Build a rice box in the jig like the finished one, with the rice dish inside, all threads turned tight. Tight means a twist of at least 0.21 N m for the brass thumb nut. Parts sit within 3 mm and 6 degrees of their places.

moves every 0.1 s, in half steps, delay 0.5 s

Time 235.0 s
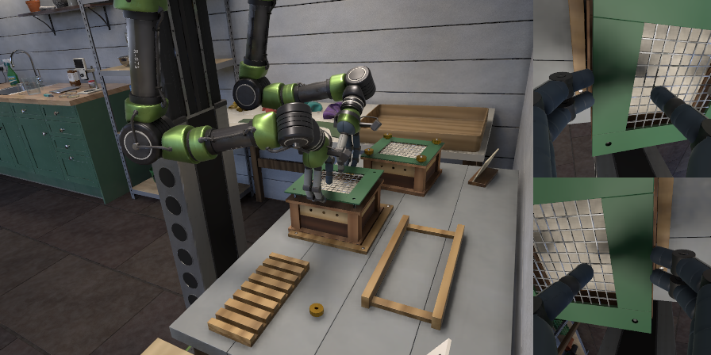C524 R524607467513597521449525418052t500464646i512534647m488533647e425563464 L544607499486597478451474417052t500536646i512467646m488467647e482562562

R501494505502500497500m500484497 L493494496497502501500i500514497
R502490504503500495500i500485496 L495490497498502499500m500516497
R501488505i500486497m500485497 L495490497
Rm500486497 L495492497497500501500i500513498
R503494507502498501500i500488498m500487497 L494498494i500512498m500514497
R504500505501498503500 L494504494497498505500
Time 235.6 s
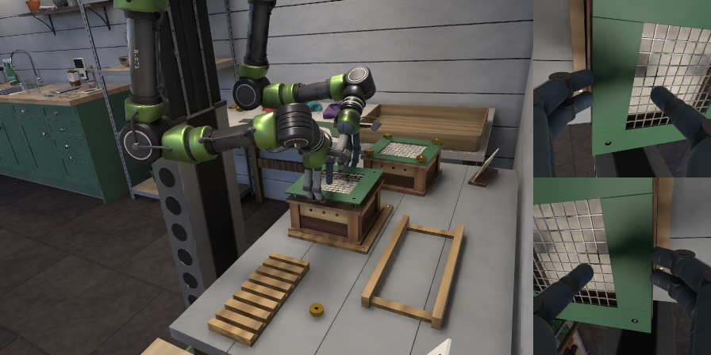C524 R524607467513597521449525418052t500464646i512533646m488533646e425563464 L544607499486597478451474417052t500536646i512467646m488467647e482562562

R506502506i500489498m500488498 L496506495i500511498
R503504507i500489498m500489498 L496506495m500513497
R503504507i500490499 L496506495i500510498
R503504507m500490498 L493506496m500512497
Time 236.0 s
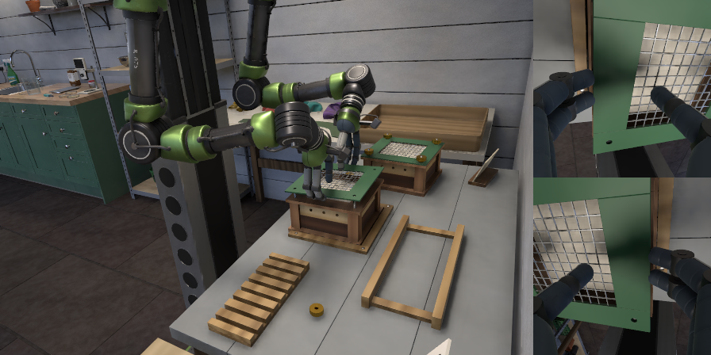C524 R524606467514597522450526418051t500464646i512532646m488532646e425563464 L544606499487597478450474417052t500536646i512467646m488467647e482562562

Ri500491499 Li500509498
Rm500490498 Li500509499
R501498505m500490499 Li500508499m500511498
Ri500491499m500491499 Lm500510498
